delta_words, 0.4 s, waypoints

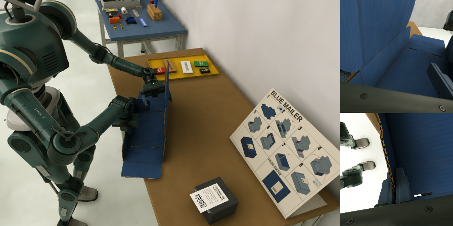R -150 877 870, 2 97 25, 100 -1 -5, 3. L -17 827 1028, 29 13 -95, -95 12 -28, 110. Base. Camera 1763, 3 66 75, 100 -4 0

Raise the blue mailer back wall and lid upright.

R down 1 away 1 tipaway 0 close 3 L down 4 tipaway 0 B500500500
